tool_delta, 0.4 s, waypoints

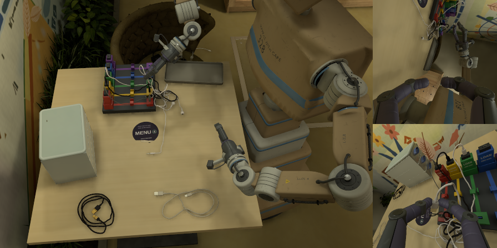R -136 981 906, -72 50 -49, -15 58 80, 8, tips 0 -12 144, 0 13 146. L 121 974 651, -27 29 92, -33 -92 19, 19, tips 0 18 130, 0 -17 131. Base. Camera 1124, 1 82 57, 100 -1 0

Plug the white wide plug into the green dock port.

R532542501478525475492t500534477i500450458 L500500500500500500499t500500500i500499500 B500500500
